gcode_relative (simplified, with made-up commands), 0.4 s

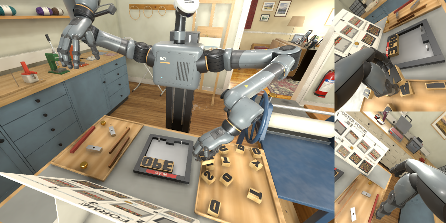R 507 -233 393, 0 0 -100, 100 0 0, 96, tips 17 -13 122, 29 106 123, 6 107 125, -18 107 121. L 525 239 86, -1 1 -100, -51 86 2, 45, tips 17 -16 123, 26 -78 124, 6 -78 124, -13 -42 57. Base. Camera 945 201 538, -80 -23 -55, -29 96 2

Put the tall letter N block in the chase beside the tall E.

T2 G91 G1 X19.6 Y-36.9 Z0.0 A-0.3 B-0.2 C26.2 S30.4
